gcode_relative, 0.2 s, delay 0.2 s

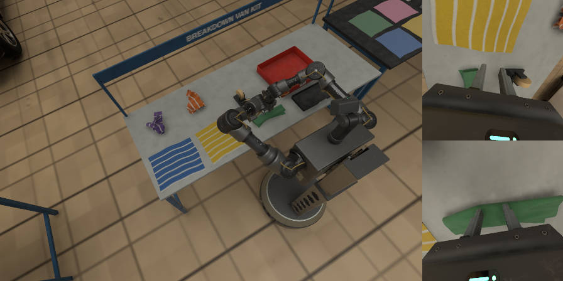R 523 15 28, 0 0 -100, 2 -100 0, 44. L 514 207 146, 38 1 -93, 93 1 38, 28. Base. Camera -134 696 1407, 43 -15 -89, -48 -87 -9

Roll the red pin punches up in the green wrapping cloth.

T1 G91 G1 X-0.5 Y0.7 Z5.0 A0.0 B0.1 C-0.2 S43.5
